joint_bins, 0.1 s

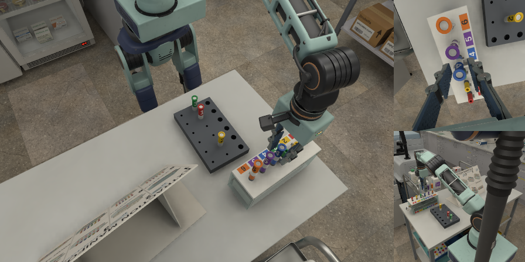R joints -13 60 -35 48 30 79 76, 695 -14 189, -1 -1 -100, -100 -2 1, 35. Torso joints 440. Base. Camera 839 -354 792, -43 28 -86, 54 84 0

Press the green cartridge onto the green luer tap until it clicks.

128 128 128 127 128 129 128 63 128 128 128 128
